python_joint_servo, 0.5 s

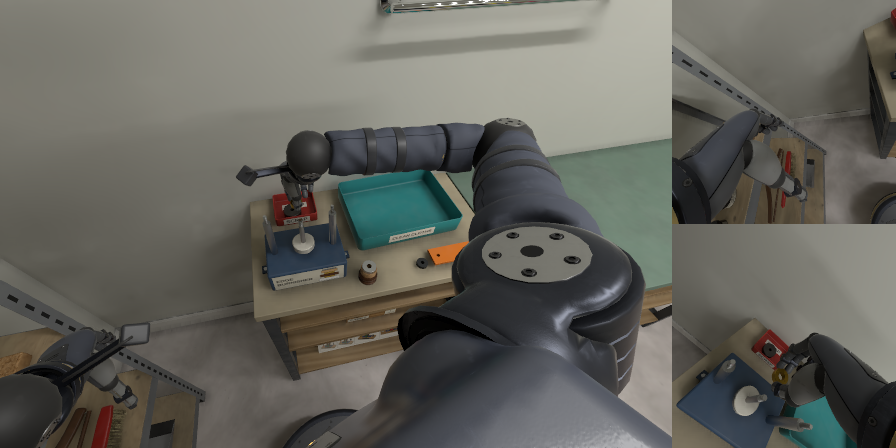R joints 60 65 -68 122 40 -83 78, 510 -299 215, 0 0 -100, 93 -36 0, 20, tips 15 29 124, 22 63 126, 4 64 126, -13 57 122, -28 59 109. L joints 32 34 -49 137 18 -106 60, 420 120 201, 0 0 -100, -100 0 0, 96, tips 15 12 123, 21 -106 124, 4 -106 125, -13 -107 122, -28 -104 102. Torso joints 780. Base. Head -43 50. Camera 106 -53 687, 47 -44 -77, -68 -73 0
right.servo_j([1.044, 1.129, -1.192, 2.121, 0.705, -1.440, 1.354])
right.gripper.move(0.020)
right.move_thumb(0.015, 0.029, 0.124)
right.move_index(0.022, 0.063, 0.126)
right.move_middle(0.004, 0.064, 0.126)
right.move_ring(-0.013, 0.057, 0.122)
right.move_little(-0.028, 0.059, 0.109)
left.servo_j([0.563, 0.585, -0.853, 2.383, 0.315, -1.856, 1.050])
left.gripper.move(0.096)
left.move_thumb(0.015, 0.012, 0.123)
left.move_index(0.021, -0.106, 0.124)
left.move_middle(0.004, -0.106, 0.125)
left.move_ring(-0.013, -0.107, 0.122)
left.move_little(-0.028, -0.104, 0.102)
torso.move(0.780)
base.move(0.000, 0.000, 0.000)
head.move(-0.750, 0.876)

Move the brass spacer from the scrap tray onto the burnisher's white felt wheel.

right.servo_j([0.993, 1.174, -1.203, 2.226, 0.676, -1.404, 1.358])
right.gripper.move(0.005)
right.move_thumb(0.016, 0.043, 0.121)
right.move_index(0.020, 0.054, 0.123)
right.move_middle(0.005, 0.058, 0.124)
right.move_ring(-0.013, 0.058, 0.122)
left.servo_j([0.563, 0.585, -0.854, 2.384, 0.314, -1.857, 1.050])
